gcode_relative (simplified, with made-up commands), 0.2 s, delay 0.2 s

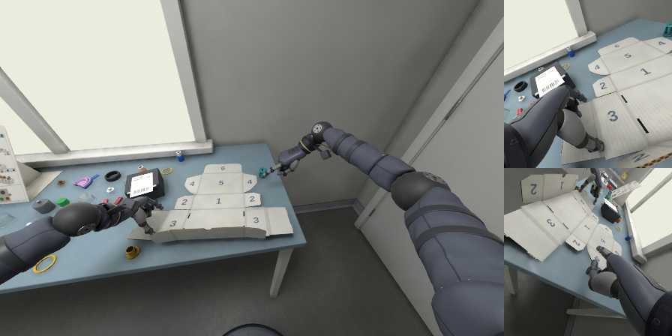R 629 -203 69, 0 0 -100, 5 100 0, 0, tips 30 83 87, 27 144 97, 5 41 64, -10 37 59, -21 38 55. L 489 282 46, 2 -31 -95, -100 -6 0, 60, tips 15 4 124, 15 -99 126, 6 -43 74, -10 -41 66, -22 -40 59. Base. Camera 135 -9 551, 76 -8 -65, -10 -99 0

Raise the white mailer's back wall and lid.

T1 G91 G1 X-8.1 Y1.5 Z-2.4 A-2.9 B-4.2 C-5.8 S0.0
T2 G91 G1 X-3.6 Y1.6 Z-12.1 A0.0 B0.1 C-2.3 S60.2
